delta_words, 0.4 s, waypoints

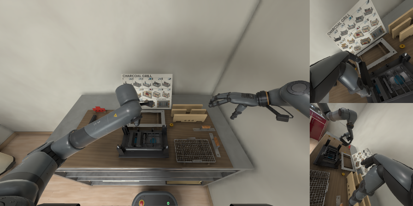R 334 391 336, -26 95 15, -82 -30 48, 96, tips 17 -13 122, 29 106 123, 6 107 125, -18 107 121. L -100 465 346, -1 97 -24, 11 -23 -97, 54, tips 17 1 124, 28 -95 126, 6 -44 64, -13 -42 57. Base. Head 0 45. Camera 693, 0 71 71, 100 0 0

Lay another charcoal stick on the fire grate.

R right 0t500500500 L right 55 down 18 near 53 tipaway 8 close 15t500489501i499510501m500500500r500500500 B500500500 E500501
